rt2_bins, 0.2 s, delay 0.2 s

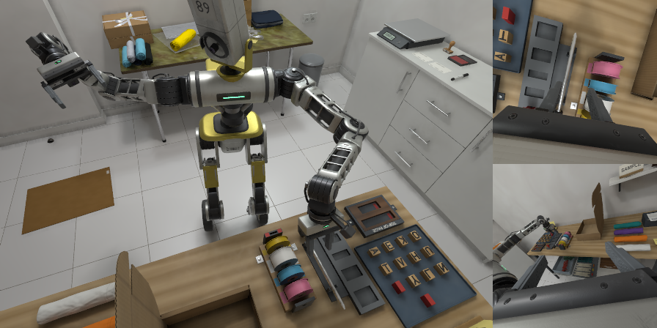R 200 -430 428, 77 57 -29, 55 -82 -13, 110. L 610 184 138, 32 7 -94, 21 -98 0, 48. Base. Camera 888 -74 854, -65 10 -75, 14 99 1

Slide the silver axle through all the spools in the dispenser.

0 128 128 128 128 128 128 0 128 128 128 128 128 128 144 95 128 128
